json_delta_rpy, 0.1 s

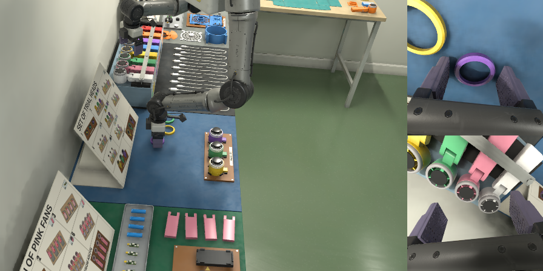R 150 -261 247, 0 -7 -100, -7 99 -7, 94. L 239 88 18, 0 0 -100, 54 84 0, 71. Base. Camera 1015 1210 1182, -52 -57 -64, -78 62 9

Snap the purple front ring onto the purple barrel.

{"left": {"position": {"x": -0.2, "y": 0.0, "z": -1.3}}}
